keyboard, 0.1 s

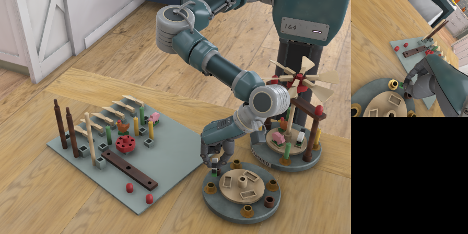R 96 762 783, -2 100 -1, -98 -2 18, 0, tips 15 37 124, 16 59 125, 6 45 63, -10 43 56, -22 42 51. Base. Camera 869, 0 62 79, 100 0 0

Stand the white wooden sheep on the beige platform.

> d10 f5 s1 e1 x1
